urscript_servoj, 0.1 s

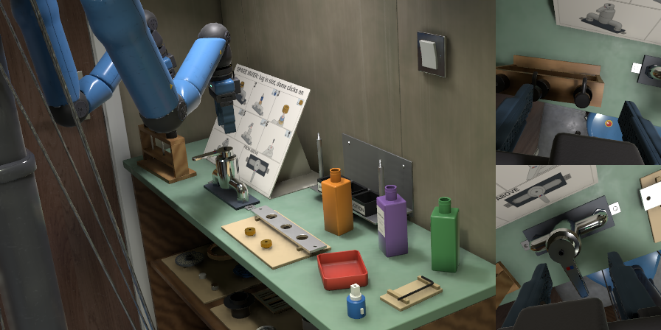R joints -37 21 91 -1 -111 54, 465 69 208, 3 1 -100, -30 -95 -2, 62. L joints 18 1 123 0 -110 -23, 442 334 238, 24 8 -97, -7 -99 -10, 94. Torso joints 785. Base. Camera -453 -1584 801, 47 81 -35, 84 -54 -10
servoj([-0.6421, 0.3678, 1.5935, -0.0122, -1.9320, 0.9438]) # right
rq_move(86) # right
servoj([0.3174, 0.0119, 2.1528, 0.0013, -1.9113, -0.4009]) # left
rq_move(0) # left
set_torso([0.785])
set_base([0.000, 0.000, 0.0000])

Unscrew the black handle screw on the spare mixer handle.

servoj([-0.6823, 0.4280, 1.4582, -0.0056, -1.8871, 0.9081]) # right
rq_move(94) # right
set_base([0.000, 0.000, -0.0001])
